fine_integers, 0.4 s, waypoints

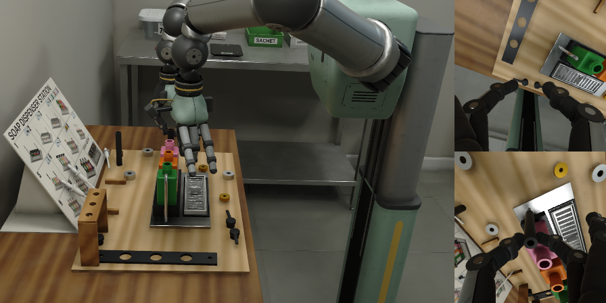R 505 -124 164, -2 1 -100, -94 35 2, 11, tips 0 -15 144, 23 78 146, 0 14 146, -23 89 140. L 455 211 251, 0 0 -100, 33 -94 0, 31, tips 0 25 145, 23 -103 129, 0 -24 146, -23 -102 129. Base. Camera 455 1258 764, -8 -90 -43, -100 6 6
50483,-12365,16363,17922,-25703,-262,1122,0,-1499,14432,2303,7813,14551,0,1393,14619,-2303,8901,14004,45550,21150,25131,-30954,-5247,25,3140,0,2549,14466,2303,-10253,12927,0,-2361,14632,-2303,-10225,12915,0,0,0

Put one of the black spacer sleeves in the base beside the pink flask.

50545,-12407,12607,17940,-25729,-247,0,0,-295,13952,2303,7804,14557,0,-376,13857,-2303,8923,14018,45532,21168,25135,-30955,-5249,24,3184,0,2562,14459,2303,-10182,13000,0,-2326,14628,-2303,-10193,12953,-13,-4,3
